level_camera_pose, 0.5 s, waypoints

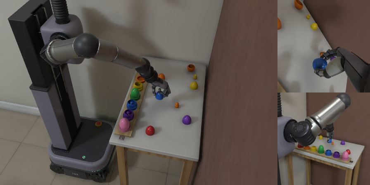R 104 900 911, -5 100 -1, 100 5 -6, 33, tips 13 16 104, 20 61 105, 5 62 105, -8 34 49. Base. Camera 1796, 0 70 72, 100 0 0
R526725478495600499600505494033t500500500i500500500m500500500r500500500 B500500500

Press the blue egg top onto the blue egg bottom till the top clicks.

R496725472489599499599511508018t500514497i499493500m500493498r500502499
